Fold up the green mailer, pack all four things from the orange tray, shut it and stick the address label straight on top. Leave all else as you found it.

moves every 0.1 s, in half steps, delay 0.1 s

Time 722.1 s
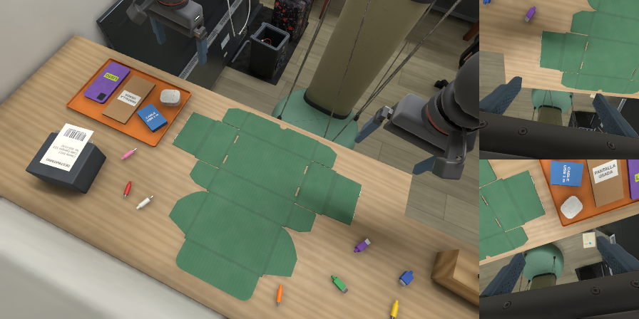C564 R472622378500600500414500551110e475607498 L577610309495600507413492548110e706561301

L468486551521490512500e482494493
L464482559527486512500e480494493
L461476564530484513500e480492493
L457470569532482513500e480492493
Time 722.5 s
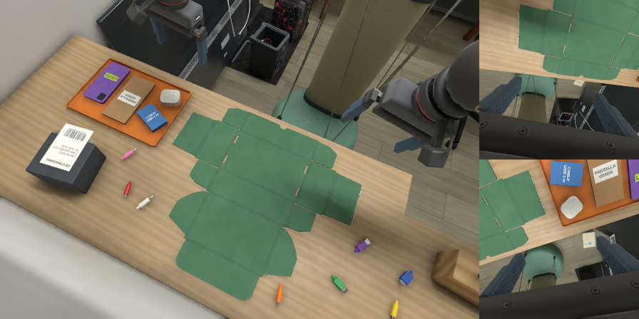C564 R473622378500600500414500551110e475607498 L570608319486596523410478538110e704560300

L453464575537480513500e478490491
L453458580543476511500e476490491
L453448580547474510500e476490491
L450440580549472509500e476488491
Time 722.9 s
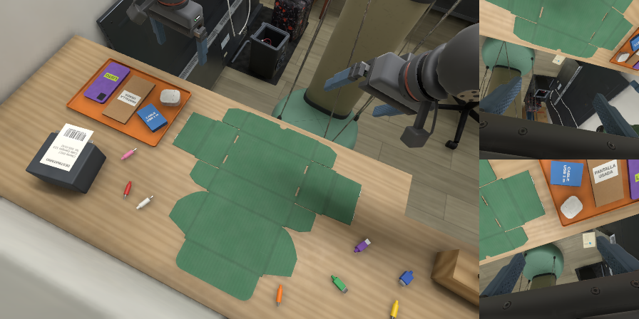C564 R472622378500600500414500551110e475607498 L560601334473586544408464516110e700557298

L450434580552470506500e476488491
L449428575556468501500e476486491
L448420571560466497500e473486490
L449416563562464493500e473482490
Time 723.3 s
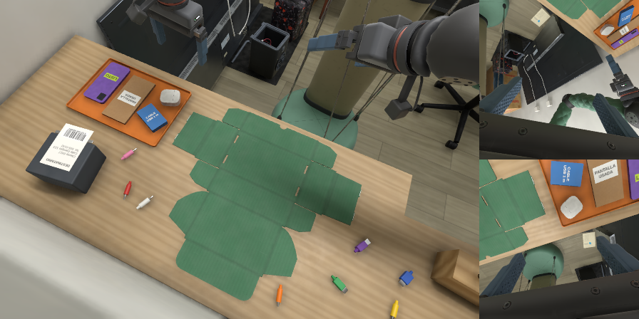C564 R472622378500600500414500551110e475607498 L549587350460564565409462481110e696554296

L448414554564462489500e474486492
L445408546569460486500e471484492
L445412533571460482500e472488493
L445416523572460476500e471484492
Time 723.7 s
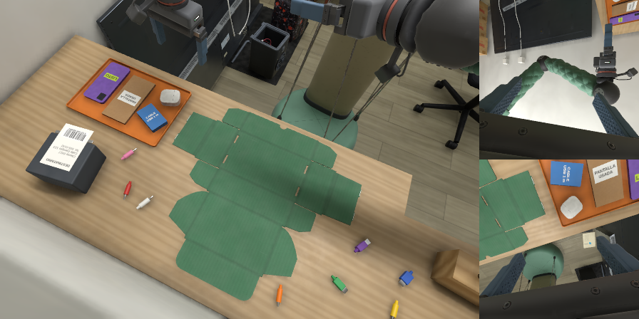C564 R472622378500600500414500551110e475607498 L537570361445536575417488445110e692549294

L446422511571460472500e472484493
L443428500576458468500e472484493
L443440490577458465500e471486494
L444454479576458461500e471486494
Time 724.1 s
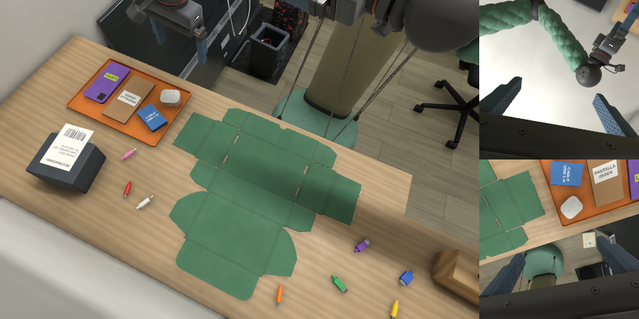C564 R472622378500600500414500551110e475607498 L523554362426509567443544431110e685542291

L446468468573456458500e475482494
L450482463571456457500e475480494
L453496457569456456500
L460510453570454453500
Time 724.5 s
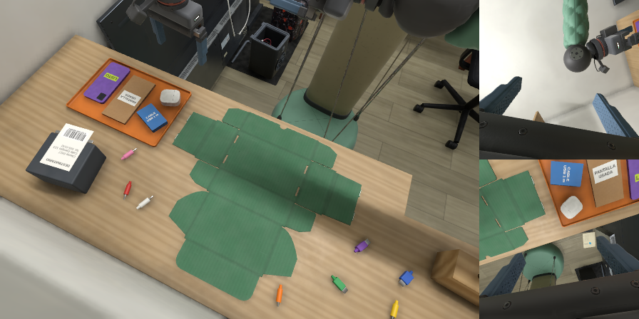C564 R472622378500600500414500551110e475607498 L512551354411506545482587454110e680536290

L469524451565452454500e474476495
L477534452564452452500e472478496
L487548455560452450500e474474495
L499554458555452449500e474466495
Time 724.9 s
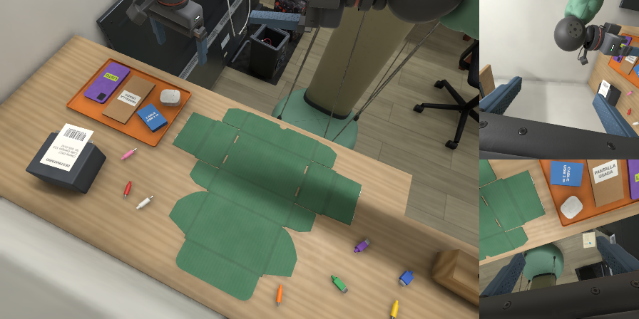C564 R472622378500600500414500551110e475607498 L506558344405523520523597499110e676531289

L512560466550452450500e472464496
L524564472547454450500e470462497
L534564479543454451500
L544564485539456449500
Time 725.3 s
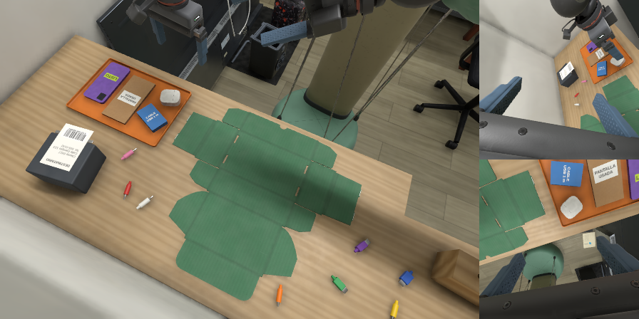C564 R472622378500600500414500551110e475607498 L509569338412548504546581537110e673526288

L552562493536456448500e469462498
L558554497531460452500e470464500
L565550504527462452500e474464499
L568542507524464455500e477468500
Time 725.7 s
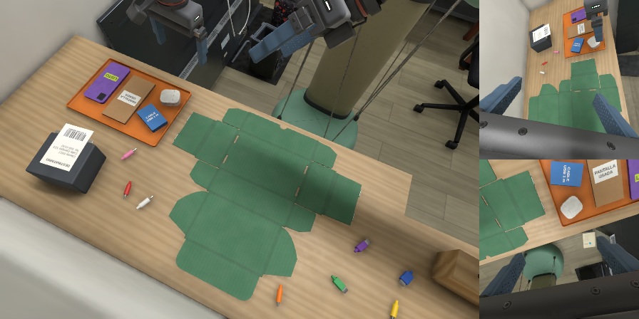C564 R472622378500600500414500551110e475607498 L519583337434575496552549570110e669519288

L569534509519466456500
L571530512518468457500
L568520514515472459500
L565514514513476463500e480480500
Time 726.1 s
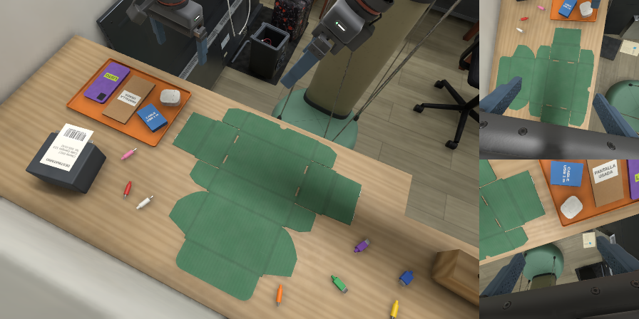C564 R472622378500600500414500551110e475607498 L535590339465593496543520588110e665513288

Re502500489 L561510515509478466500e481480502
Re502504489 L557506513507480470500e481484502
Re499506486 L550504513505484474500e484490502
L546500511505486476500e488490501
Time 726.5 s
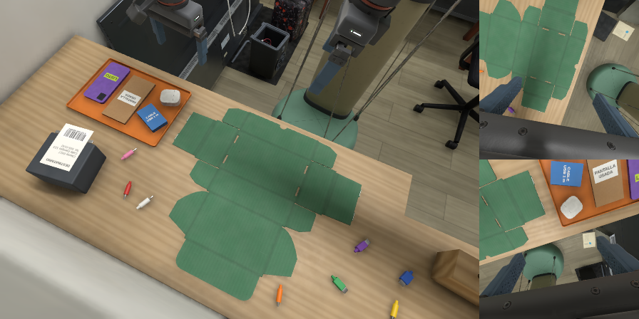C564 R472622378500600500414500551110e475607498 L545592341484599497533508594110e664509288

L537498510504488479500
L530496507504490485500
L523496508503494488500
L518498504501496492500
